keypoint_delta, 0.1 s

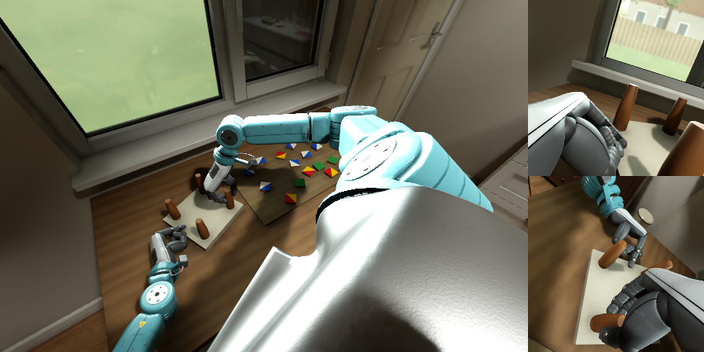R -113 518 405, 26 96 13, -86 29 -43, 19, tips 15 30 124, 21 63 125, 3 65 125. L -248 573 322, 33 46 83, 89 16 -44, 0, tips 21 -44 80, 17 -50 125, 6 -43 74. Base. Head -57 47. Camera 1384, 0 73 69, 100 0 0

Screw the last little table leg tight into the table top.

R494502518499504449519496484t502517495i500492498m500495498 L496509497497504498497505498t501499500i497490501m500500500 B500500500
